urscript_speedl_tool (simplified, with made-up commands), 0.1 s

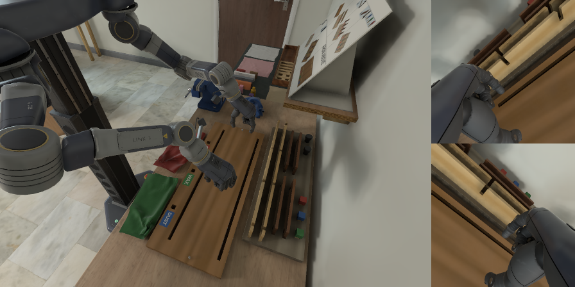R 22 600 378, 0 100 0, 96 0 -27, 41, tips 15 7 124, 15 83 125, 6 44 74, -10 40 66, -21 39 60. L 119 600 641, 0 100 0, -91 0 42, 42, tips 15 -7 124, 15 -84 126, 6 -44 74, -10 -41 66, -21 -39 59. Base. Camera 720, 1 74 68, 100 -1 0

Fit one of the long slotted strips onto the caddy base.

right: speedl(in_tool([-0.005, 0.091, -0.005, -0.05, 0.07, 0.12]), a=5)
right: rq_move(162)
right: set_thumb([0.000, 0.000, 0.000])
right: set_index([0.000, -0.020, 0.000])
right: set_middle([0.000, 0.000, 0.000])
right: set_ring([0.000, 0.000, 0.000])
right: set_little([0.000, 0.000, 0.000])
left: speedl(in_tool([-0.049, -0.086, 0.000, 0.05, 0.03, -0.06]), a=5)
left: rq_move(157)
left: set_thumb([-0.001, -0.046, -0.005])
left: set_index([0.000, 0.080, -0.010])
left: set_middle([0.000, -0.004, -0.017])
left: set_ring([0.000, 0.002, -0.014])
left: set_little([0.000, 0.003, -0.019])
set_base([0.000, 0.000, 0.00])
